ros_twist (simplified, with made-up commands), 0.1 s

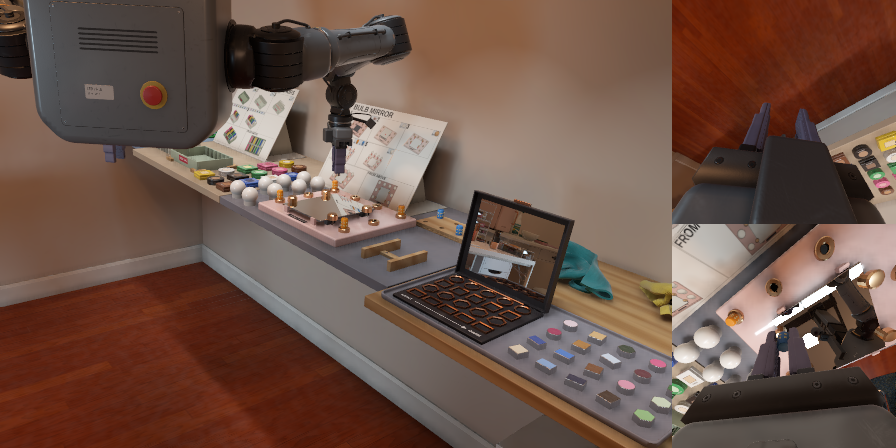R 559 -349 125, 0 -1 -100, -95 -32 0, 17. L 480 270 141, 0 0 -100, 99 -12 0, 38. Base. Camera -1100 -422 543, 94 4 -33, 6 -100 5

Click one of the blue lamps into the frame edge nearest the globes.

right_twist: {linear: {x: 0.074, y: 0.214, z: -0.023}, angular: {x: 0.00, y: 0.00, z: 0.00}}
right_gripper: {position: 0.000}
left_twist: {linear: {x: 0.000, y: 0.000, z: 0.000}, angular: {x: 0.00, y: 0.00, z: 0.00}}
left_gripper: {position: 0.038}
cmd_vel: {linear: {x: 0.000, y: 0.000}, angular: {z: 0.00}}
